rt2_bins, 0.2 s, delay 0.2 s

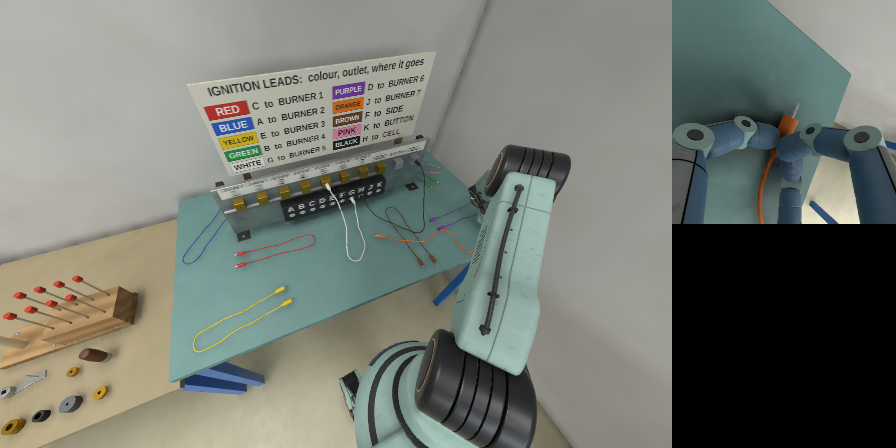R 286 -610 830, -28 -51 -82, -96 7 28, 3, tips 0 -13 135, 3 1 127, -6 11 134. Base. Camera 40 181 1547, 57 -24 -78, -38 -92 0

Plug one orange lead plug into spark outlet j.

0 128 128 128 128 128 128 221 128 127 127 133 131 130 125 126 127 128 128 128
